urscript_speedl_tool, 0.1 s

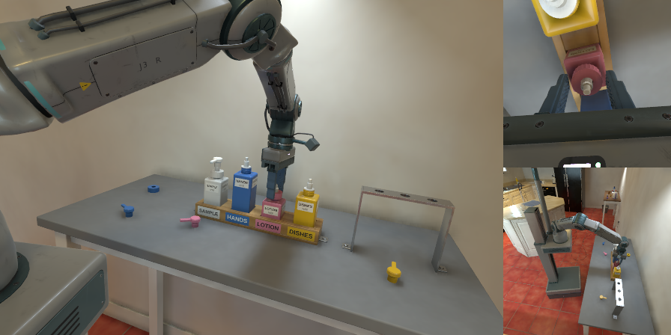R 84 260 750, -1 100 -1, -48 -1 -88, 47. Base. Camera 367, 2 26 97, 100 -8 0

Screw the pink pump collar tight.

speedl(in_tool([0.000, 0.000, 0.000, 0.01, -0.02, -1.97]), a=5)
rq_move(146)
set_base([0.000, 0.000, 0.00])
